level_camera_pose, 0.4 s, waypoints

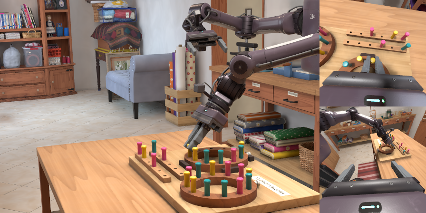R 181 155 1877, 24 40 -88, -97 5 -24, 110. L 75 383 1392, -60 77 -24, -37 -1 93, 13. Camera 1303, -1 19 98, 100 3 0
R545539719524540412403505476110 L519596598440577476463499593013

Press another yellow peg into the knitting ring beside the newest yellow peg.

L519596598442578476463500593028
